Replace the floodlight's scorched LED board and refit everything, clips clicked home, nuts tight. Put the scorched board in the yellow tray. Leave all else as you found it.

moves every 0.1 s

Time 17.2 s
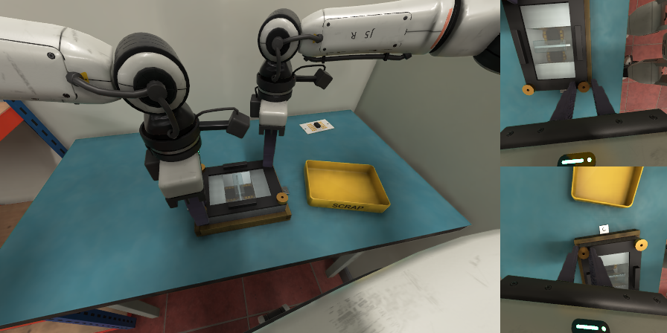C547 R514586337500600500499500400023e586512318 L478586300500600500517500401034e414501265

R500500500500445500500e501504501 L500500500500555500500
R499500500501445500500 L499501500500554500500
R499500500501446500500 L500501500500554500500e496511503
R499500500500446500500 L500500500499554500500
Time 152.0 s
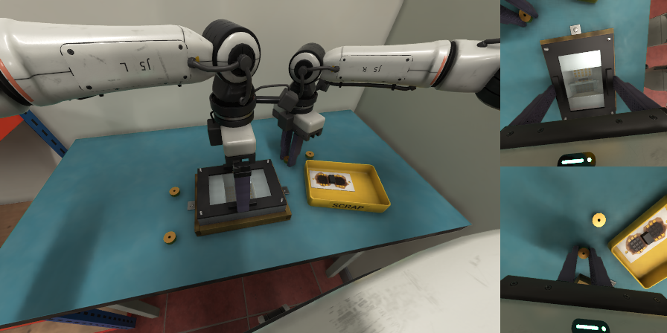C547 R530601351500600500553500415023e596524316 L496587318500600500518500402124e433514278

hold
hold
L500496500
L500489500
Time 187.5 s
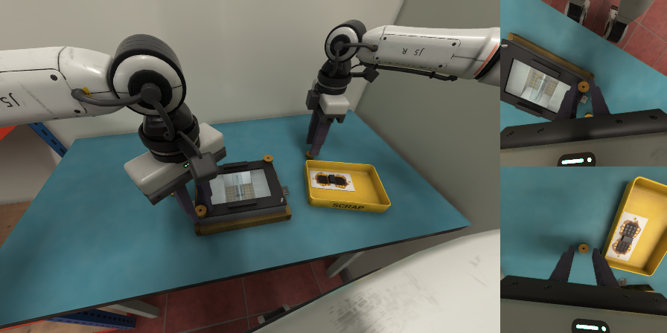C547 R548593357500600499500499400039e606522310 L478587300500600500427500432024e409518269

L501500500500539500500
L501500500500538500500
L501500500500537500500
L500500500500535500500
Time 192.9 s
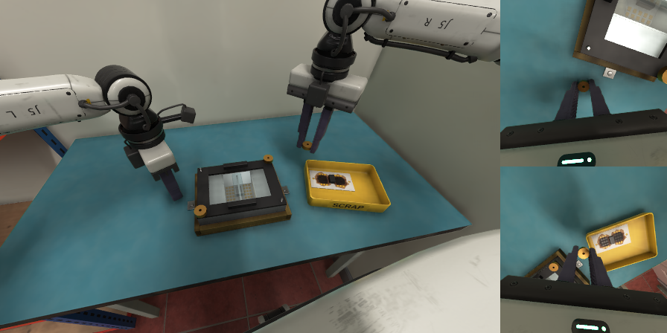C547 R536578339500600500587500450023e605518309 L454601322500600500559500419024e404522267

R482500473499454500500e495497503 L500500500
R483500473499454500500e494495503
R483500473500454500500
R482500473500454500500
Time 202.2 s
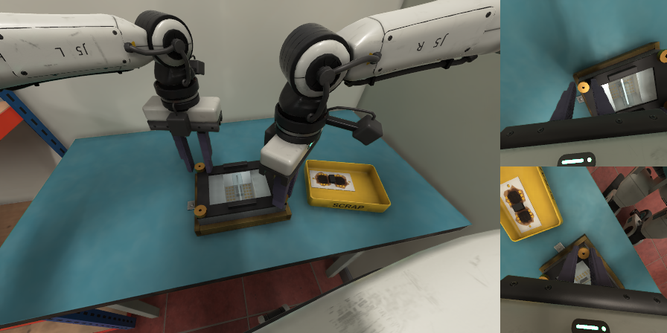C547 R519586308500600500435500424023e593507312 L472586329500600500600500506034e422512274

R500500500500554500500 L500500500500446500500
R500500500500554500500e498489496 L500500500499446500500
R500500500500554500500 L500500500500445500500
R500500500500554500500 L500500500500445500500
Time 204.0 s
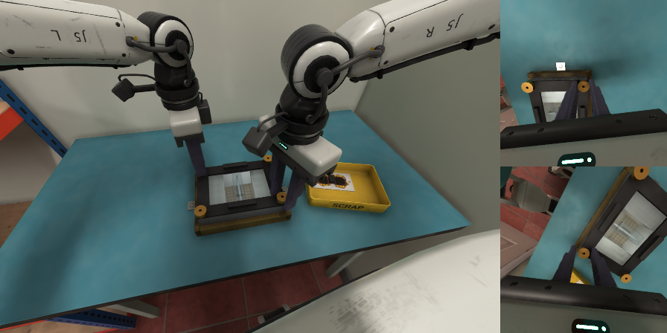C547 R519586308500600500442500582033e591497308 L472586329500600500470500595024e426504272

R500500500500446500500 L500500500500554500500
R500500500500446500500e501509504 L500500500500554500500
R500500500500445500500 L500500501500554500500
R500500500500445500500 L500500501500554500500e497507502
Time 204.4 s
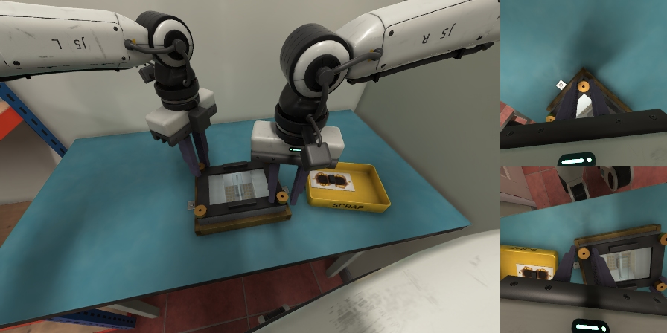C547 R519586308500600500400500504033e593502310 L472586329500600500557500582024e423508273

R500501501500446500500 L500500501500554500500
R500501500500446500500 L500500501500555500500
R500500500500446500500e501507502 L500500501500555500500
R500500500500446500500 L500500501500554500500
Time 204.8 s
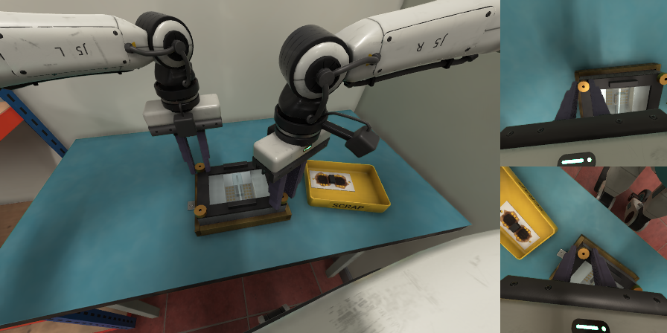C547 R519586308500600500430500429033e593506312 L472586329500600500599500513024e422512274

R500500500500446500500 L500500501500554500500
R500500500500445500500e501507503 L500500501500554500500
R500500500500445500500 L501500500500554500500
R500500500500446500500 L501500500500555500500
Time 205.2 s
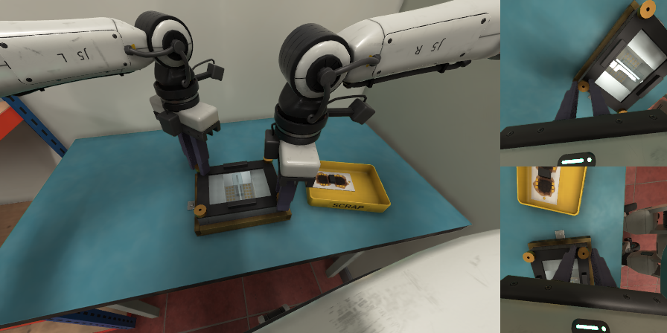C547 R519586308500600501505501400033e594509313 L472586329500600500577500437024e421515275

R500501500499446500500e501506502 L501500500500555500500
R500500500499446500500 L501500500500555499500
R500500500500446500500 L501500500500554499500e499504501
R500500500500446500500 L501500500500554500500
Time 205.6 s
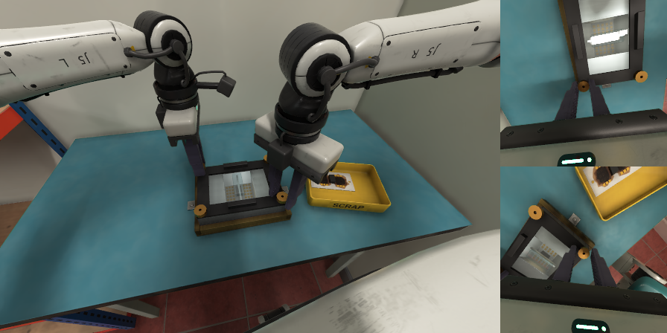C547 R519586308500600500576500436033e594513314 L472586329500600500506500400024e420518275

R500500500500445500500 L501500500500555500500
R500500500500445500500e500505502 L501500499500555500500
R501500500500446500500 L501500499499554500500
R500500500500446500500 L501500499499554500500
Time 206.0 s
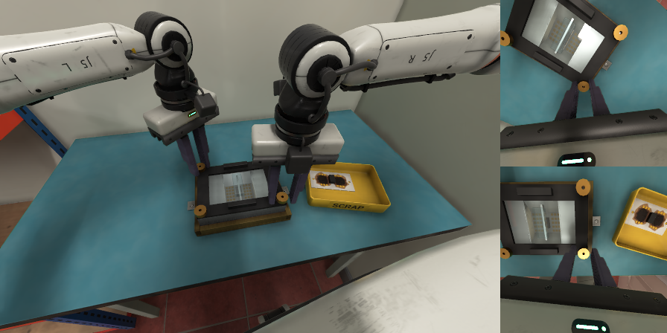C547 R519586308500600500599500513033e594516315 L472586330500600500430500428024e420520275

R500500500500446500500e498506502 L501500499499555500500
R500500500500446500500 L501500499499555500500
R500500500500446500500e500504501 L501500499500554500500
R500500500500449500481 L501500499500551500510
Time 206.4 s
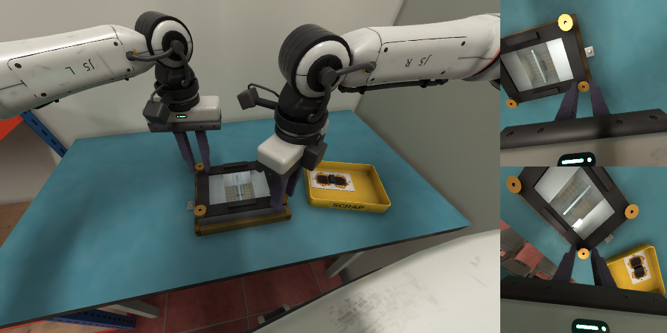C547 R519586308500600500558500582033e594518316 L472586330500600500400500503024e419522276

R500500499500466500500 L500500499499534500500
R500500500500489500500 L500500499499511500500
R500500500501519500500 L500500499500481500500
R500500500501543500500e500492498 L500500499500457500500
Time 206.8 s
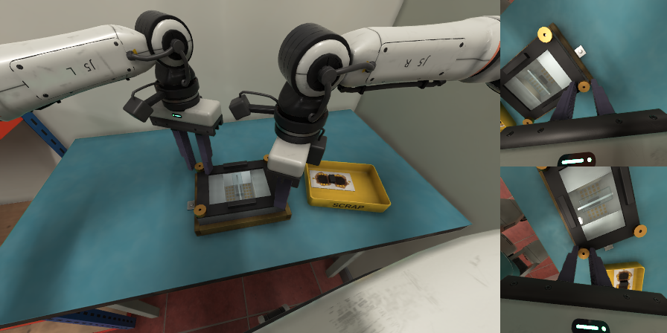C547 R519586308500600500543500590023e594519316 L472586329500600500402500520034e419523276

R500500500500553500500 L500500500500447500500
R500500500500555500500 L500500500500446500500e501492499
R500500500500555500500 L500500500500446500500
R500500500500554500500 L500500500500445500500
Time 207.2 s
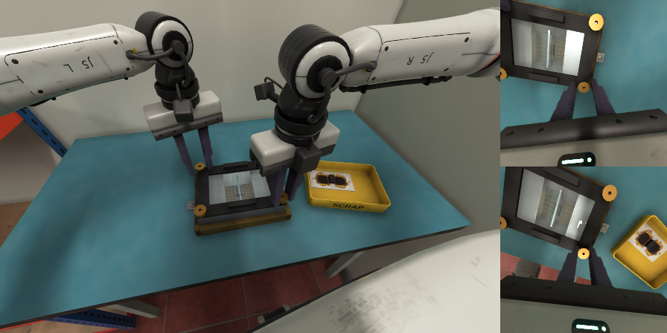C547 R519586308500600500595500531023e594516316 L472586329500600500418500443034e420520276

R500500500500554500500e500491497 L500500500500445500500
R500500500500554500500 L500499500500446500500
R500500500500554500500 L500500500500446500500
R500500500500555500500 L500501500500446500500
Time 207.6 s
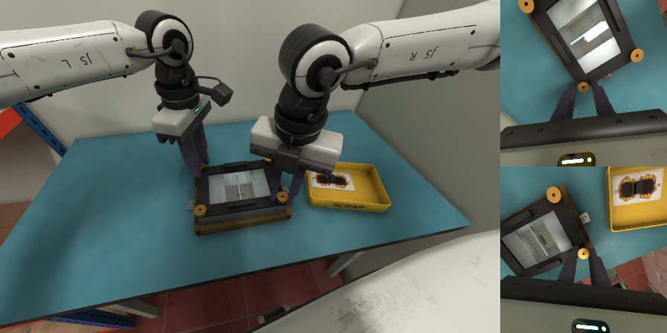C547 R519586308500600500587500451023e594513315 L472586329500600500487500401034e420518275

R500500500500555500500e500491497 L500500500500446500500
R500500500500554500500 L500499500500445500500
R500500500500554500500 L500500500500445500500
R500500500500555500500 L500500500500446500500e502490498
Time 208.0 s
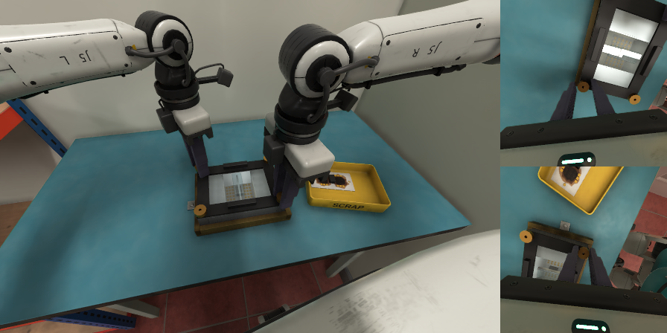C547 R519586308500600500523500403023e594510314 L472586329500600500564500424034e421516275

R500500500500555500500 L500500500500446500500
R500500500500554500500e499490496 L500500500500446500500
R500500500500554500500 L500500500500446500500
R500500500500554500500 L500500500500446501500
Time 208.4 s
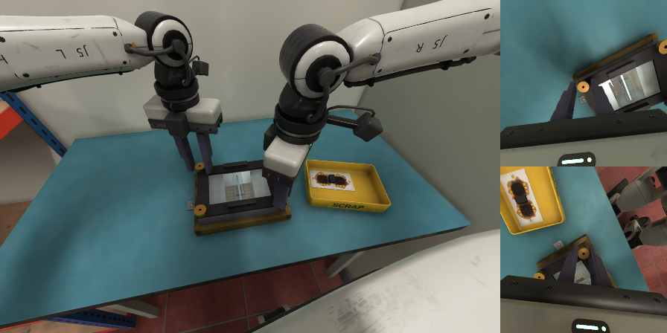C547 R519586308500600500444500417023e593507312 L472586329500600500600500495034e422512274

R500500500500554500500e498491497 L500500500500446500500
R500500500500555500500 L500500500500445500500
R500500500500555500500 L500500500500445500500
R500500500500554500500e497490495 L500500500500446501500
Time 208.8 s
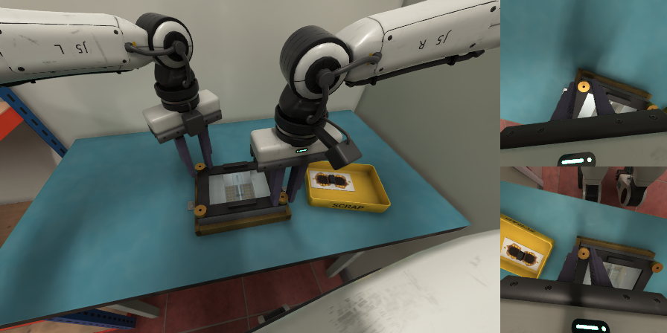C547 R519586308500600500401500486023e593504311 L472586329500600500571500571034e423509273

R500500500500554500500 L500499500500446501500
R500500500500554500500 L500500500500446500500
R500500500500554500500e497488495 L500500500500446500500e506488497
R500500500500551500510 L500500500500449500480
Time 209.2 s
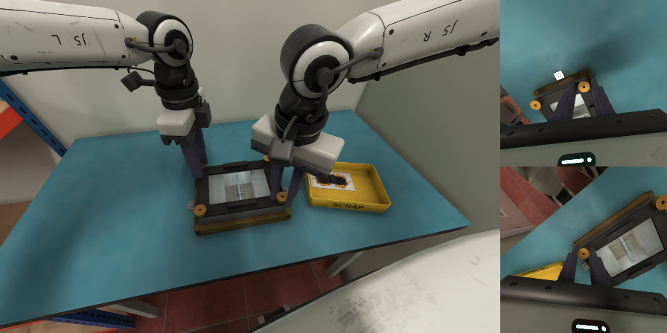C547 R519586308500600500422500563023e592498309 L472586329500600500496500600034e425505272

R500500500500534500500 L500500500500467500500
R500500500500515500500 L500500500500486500500
L500500500500496500500
hold
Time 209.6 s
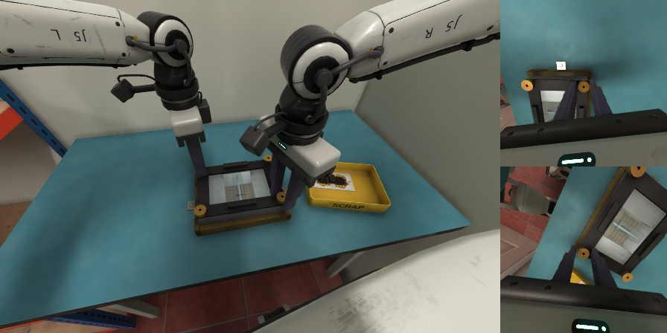C547 R519586308500600500446500584033e591497308 L472586329500600500466500594028e426503272

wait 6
L501501499
hold
hold
R501500500500477500500 L501501499500523500500
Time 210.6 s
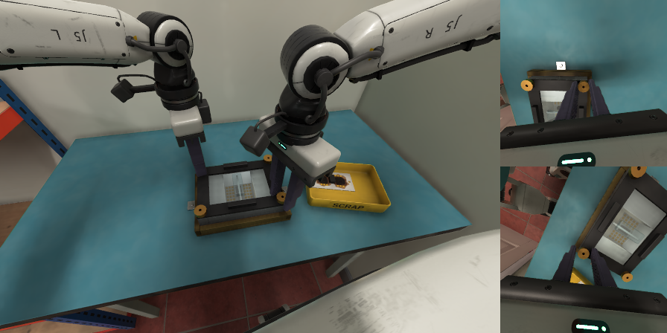C547 R519586308500600500442500581033e591497308 L472586329500600500470500595023e426503272

R500500500500454500500 L501501499500546500500
R500500500500447500500e501510505 L501501499500554500500
R500500500500446500500 L501501499500555500500
R500500500500445500500 L501501499500555500500
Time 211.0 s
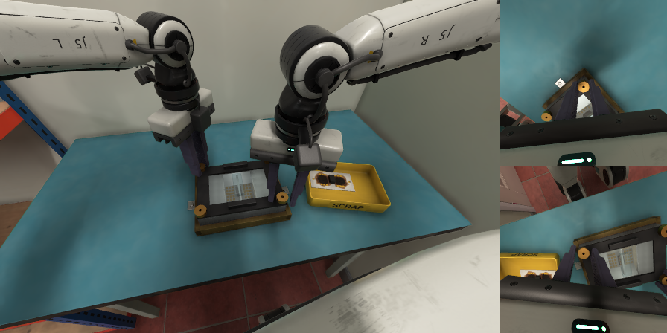C547 R519586308500600500401500514033e592501310 L472586329500600500548500588023e424507273

R500500500500446500500e501508503 L501501499500555500500
R500500500500446500500 L501501499499555500500
R501500500500446500500 L501501499499555500500
R500500500500446500500e502508504 L501501499499555500500
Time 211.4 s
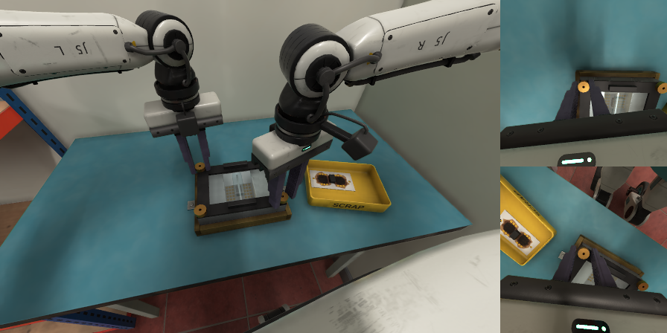C547 R519586308500600500422500437033e593505312 L472586329500600500597500525023e422511274

R500500500500445500500 L501501499499555500500
R500500500500445500500 L501501499499555499500
R500500500500446500500e501507502 L501501499499555500500
R500500500500446500500 L501501499500555500500e499505501
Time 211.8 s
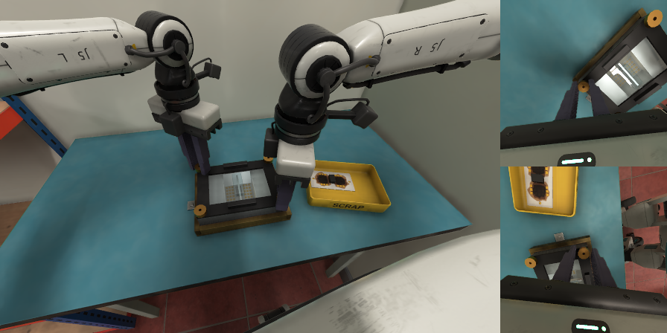C547 R519586308500600500484500401033e593509313 L472586329500600500589500454023e421515274

R500500499500446500500 L501501499500556499500
R500500500500446500500 L501501499499556500500
R500500500500446500500e500506502 L501501499499555500500
R500500500499446500500 L501501499499555499500
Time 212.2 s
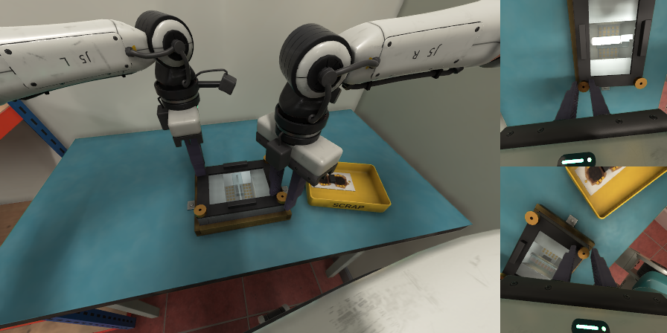C547 R519586308500600500562501421033e594512314 L472586329499600500526500404023e420517275

R500500500500445500500 L501501499499555499500
R500500500500445500500e500505502 L501501499499555500500
R500500500500446500500 L501501499499555500500
R500500500500446500500 L501501499499555500500
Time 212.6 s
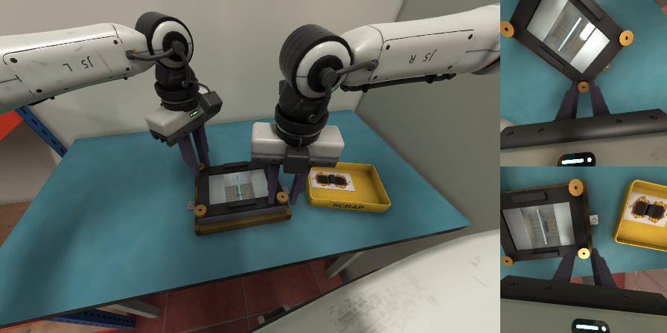C547 R519586308500600500600500492033e594515315 L472586329500600500447500415023e420520275

R501500500500446500500e499504501 L501501499499555500500
R500500500500446500500 L501501499499555500500
R500500500500446500500 L501501499499555500500
R500501500500446500500 L501501499499556500500
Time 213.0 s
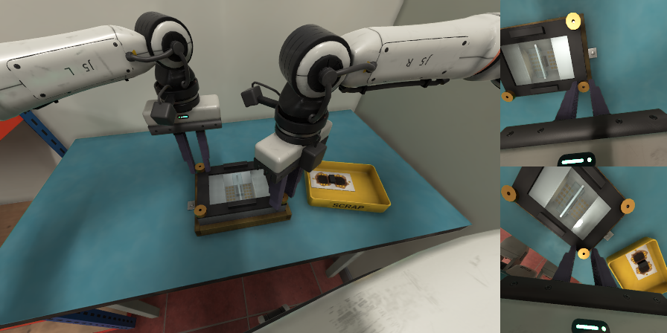C547 R519586308500600500566500575033e594518316 L472586329500600500400500492023e419522276

R500500500500449500481e499503501 L501501499499552500510
R500500500501466500500 L501501499499534500500
R500500500501489500500 L501501499500511500500
R500500500500519500500 L501501499500482500500e501495500
